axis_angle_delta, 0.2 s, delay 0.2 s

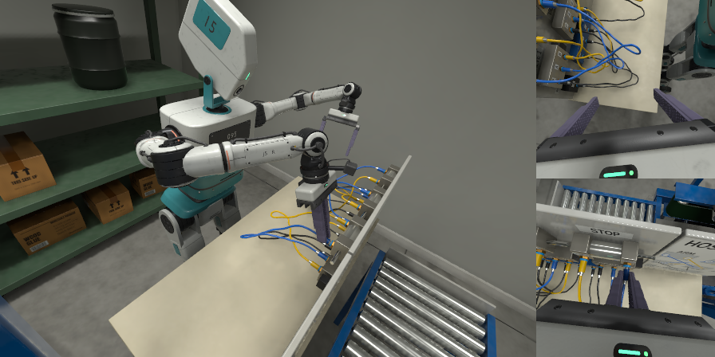R 601 -102 276, 41 0 -91, 2 -100 0, 12. L 380 409 256, 12 -39 -91, -96 -28 0, 128. Base. Camera 703 -579 764, -44 68 -59, 77 62 14

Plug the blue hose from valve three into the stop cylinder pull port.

right position: 1.4 0.0 -0.1; rotation: 0.07 -1.00 -0.02 3.2; gripper: 0.0
left position: 0.1 0.0 -0.1; rotation: -0.10 1.00 0.00 0.1
base: 0.0 0.0 0.0
